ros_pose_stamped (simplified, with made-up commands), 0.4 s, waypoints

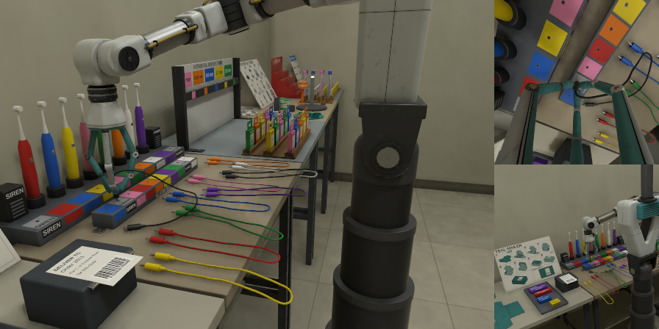R 577 -56 67, 0 0 -100, -100 1 0, 10, tips 0 -13 199, 8 6 198, -8 6 197. Base. Camera 45 644 391, 28 -91 -31, -96 -29 -1
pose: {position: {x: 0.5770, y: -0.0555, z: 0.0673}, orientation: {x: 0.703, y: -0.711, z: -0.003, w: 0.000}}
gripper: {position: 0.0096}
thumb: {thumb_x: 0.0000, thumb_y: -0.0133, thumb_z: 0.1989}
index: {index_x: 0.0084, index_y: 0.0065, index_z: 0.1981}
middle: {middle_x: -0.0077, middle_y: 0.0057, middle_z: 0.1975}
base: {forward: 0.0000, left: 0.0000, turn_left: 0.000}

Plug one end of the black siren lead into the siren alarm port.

pose: {position: {x: 0.5743, y: -0.0560, z: 0.0660}, orientation: {x: 0.703, y: -0.711, z: -0.002, w: 0.000}}
gripper: {position: 0.0000}
thumb: {thumb_x: 0.0000, thumb_y: -0.0118, thumb_z: 0.1987}
index: {index_x: 0.0065, index_y: 0.0034, index_z: 0.1971}
middle: {middle_x: -0.0048, middle_y: 0.0041, middle_z: 0.1966}
